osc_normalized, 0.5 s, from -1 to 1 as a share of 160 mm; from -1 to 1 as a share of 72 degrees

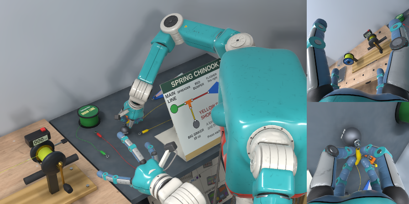R 449 -339 49, 27 -34 -90, -3 -94 34, 19, tips 0 -15 121, 14 0 123, 0 18 122, -14 0 123. L 394 322 431, 66 -75 -7, -74 -67 5, 126, tips 0 73 123, 73 0 123, 0 -73 123, -73 0 123. Base. Camera 278 1261 1258, 4 -82 -57, -100 -3 -3

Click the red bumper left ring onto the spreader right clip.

[0.005, 0.002, 0.129, -0.007, 0.029, 0.064, 0.65, 0.000, -0.016, 0.007, 0.025, 0.000, 0.000, 0.000, 0.008, -0.001, -0.030, 0.000, 0.000, 0.000, 0.000, 0.000, 0.000, 0.000, 0.000, -1.00, 0.000, 0.000, 0.000, 0.000, 0.000, 0.000, 0.000, 0.000, 0.000, 0.000, 0.000, 0.000, 0.000, 0.000, 0.000]
